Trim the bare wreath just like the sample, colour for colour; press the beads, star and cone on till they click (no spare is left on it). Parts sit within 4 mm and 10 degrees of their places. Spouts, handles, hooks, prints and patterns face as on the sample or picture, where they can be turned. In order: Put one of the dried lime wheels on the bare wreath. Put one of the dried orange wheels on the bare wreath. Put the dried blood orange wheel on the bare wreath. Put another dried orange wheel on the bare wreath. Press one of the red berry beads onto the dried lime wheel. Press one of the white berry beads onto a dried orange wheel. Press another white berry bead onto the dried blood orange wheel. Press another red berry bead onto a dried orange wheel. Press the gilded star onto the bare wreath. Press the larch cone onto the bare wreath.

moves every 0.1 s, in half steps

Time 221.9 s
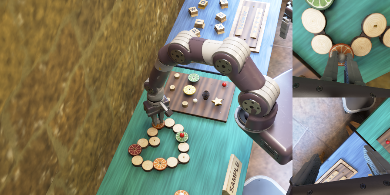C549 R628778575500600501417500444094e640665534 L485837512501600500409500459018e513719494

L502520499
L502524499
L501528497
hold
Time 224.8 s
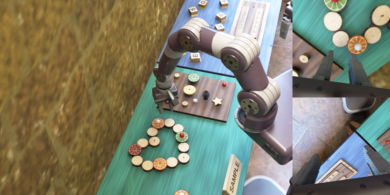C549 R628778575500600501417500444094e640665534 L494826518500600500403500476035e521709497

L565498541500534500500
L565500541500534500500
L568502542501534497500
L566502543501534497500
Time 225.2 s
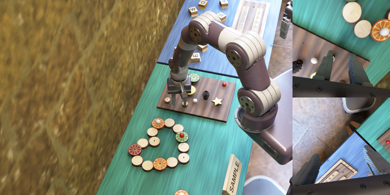C549 R628778575500600501417500444094e640665534 L510826529500600500400500505035e530708503

L566504543502534499500
L565508541502532499500
L559516537502530499500
L549522531500526500500
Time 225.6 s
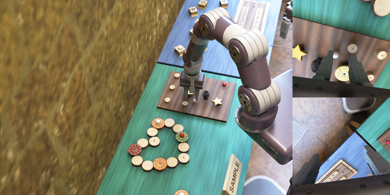C549 R628778575500600501417500444094e640665534 L524829538500600500404500529035e539710510

L531524518499516498500
L513520507501508497500
L504510500
L502502499
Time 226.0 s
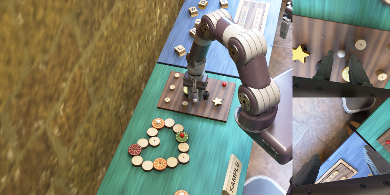C549 R628778575500600500417500444094e640665534 L527832540500600499406501534035e541713513

hold
hold
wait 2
L499498498
L498498496
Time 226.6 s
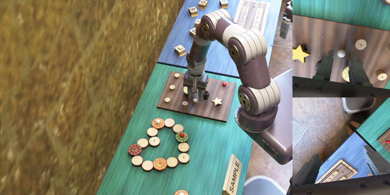C549 R628778575500600500417500444094e640665534 L527833540501600500406501534035e541713513

hold
L499498498
hold
hold
L502508499
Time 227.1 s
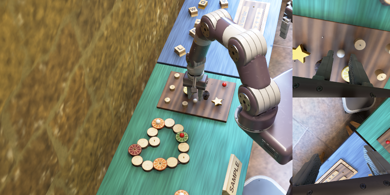C549 R628778575500600500417500444094e640665534 L526833540501600500406501534035e540713513

L503518501
L501522502
L500520500
L501514497
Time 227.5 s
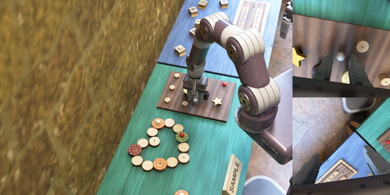C549 R628778575500600500417500444094e640665534 L526837541501600500406501534035e540717515

L501508497
L501504497
L501502497
hold
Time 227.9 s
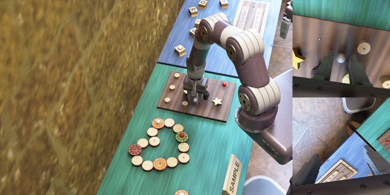C549 R628778575500600501417500444094e640665534 L527839541501600500406501534035e540719515

hold
L499498498500500500465
hold
hold
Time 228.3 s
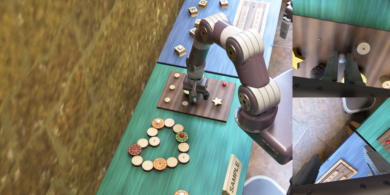C549 R628778575500600500417500444094e640665534 L526839541501600500406501534018e539719515

hold
L502496499
L502486499
L498474496
L493462490
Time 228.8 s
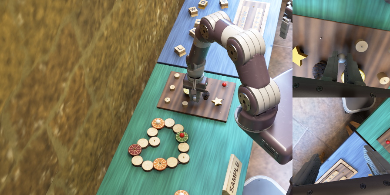C549 R628778575500600500417500444094e640665534 L526835540500600500406501534018e540716514

L482454482500502500500
L461462462500504500500
L440476443500506500500
L430488432500506500500
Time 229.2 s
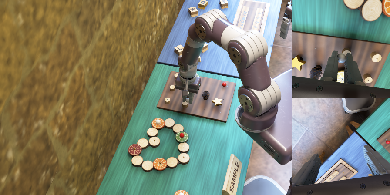C549 R628778575500600500417500444094e640665534 L516828531501600501407501538018e535709507

L424494429498506501500
L423498427498506501500
L426498428499506503500
L426498428499508503500
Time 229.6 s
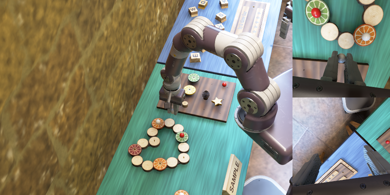C549 R628778575500600500417500444094e640665534 L499827515501600500409501542018e524708497

L424498429498508501500
L424500429498506501500
L424500429499506503500
L426498428499508503500
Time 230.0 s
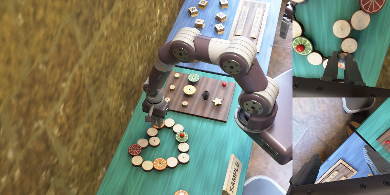C549 R628778575500600500417500444094e640665534 L482827500501600500412500547018e514710486

L426498428498508501500
L424500429498506501500
L427504431498506501500
L435512438501506502500
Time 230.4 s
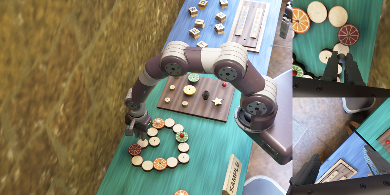C549 R628778575500600501417500444094e640665534 L466828485501600500414501551018e506714476

L448520450501506502500
L469522469
L488520486
L500512496
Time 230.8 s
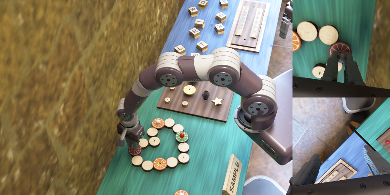C549 R628778575500600501417500444094e640665534 L460832479501600500415500553018e501720471

L502502499
hold
hold
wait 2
L503498501
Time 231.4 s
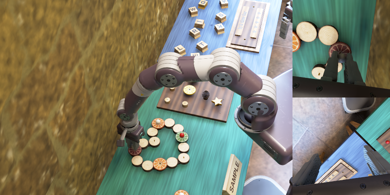C549 R628778575500600501417500444094e640665534 L460833479500600500415500553018e501720471

hold
hold
hold
L505498497
L507500496
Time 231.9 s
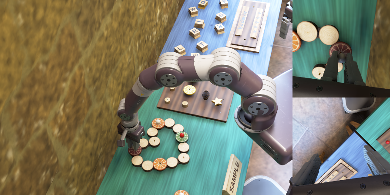C549 R628778575500600501417500444094e640665534 L460833479500600500415500553018e501720471

L505502497
L504504498
L502508499
L502510499
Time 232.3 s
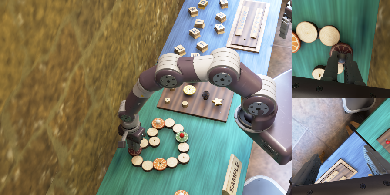C549 R628778575500600501417500444094e640665534 L461835479501600500415500553018e501721471

L502514499
L504518500
L504518500
L504520498
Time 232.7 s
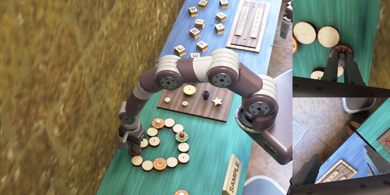C549 R629778575500600501417500444094e640665534 L460837479500600500415500553018e500724471

L504526498
L504528498
L504528498
L504522498
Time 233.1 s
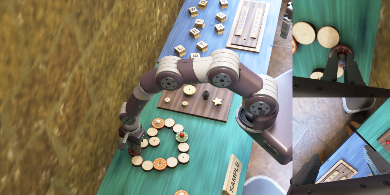C549 R629778575500600501417500444094e640665534 L460837479500600500415499553018e500725471

L504512498
L504502498499500498500
L504494498
L504486498
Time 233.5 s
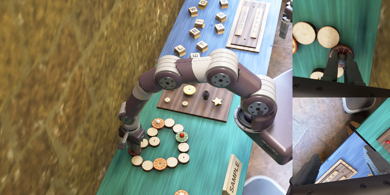C549 R628778575500600501417500444094e640665534 L460837479500600500415500553018e500724471

L502484499
L504490500
hold
hold
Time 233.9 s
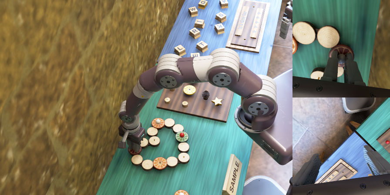C549 R628778575500600501417500444094e640665534 L461836479500600500415500553018e501722471

L502508499
L502518499
L504512498
L502506499500500500512
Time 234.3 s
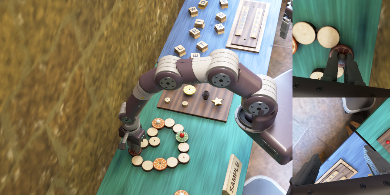C549 R628778575500600501417500444094e640665534 L461837479500600500415500553018e500724471

hold
hold
L502504499
L502502499
L502492499
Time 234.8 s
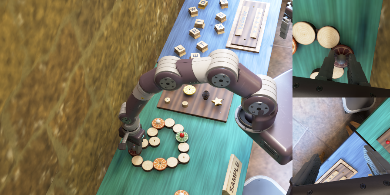C549 R628778575500600501417500444094e640665534 L461838479500600500415500553030e500724471

L504478500
L517462512500498500500
L535456525500494500500
L556464544500490500500
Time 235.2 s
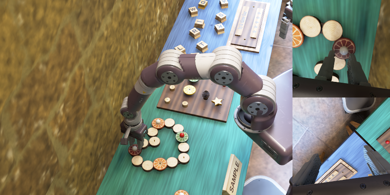C549 R628778575500600501417500444094e640665534 L464831481500600500414500551030e503717473

Re500498500 L572476558500488500500e541466537
L579484563500488500500
L580490565500488500505
L581492567500486500500
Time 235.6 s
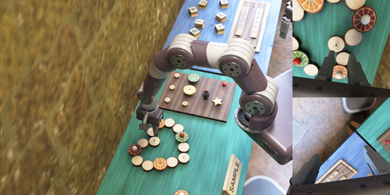C549 R628778575500600501417500444094e640665534 L478828493500600500410500544030e512711482

L582492564502486499500
L583492563501486497500
L582492566501486497500
L581492567502488499500
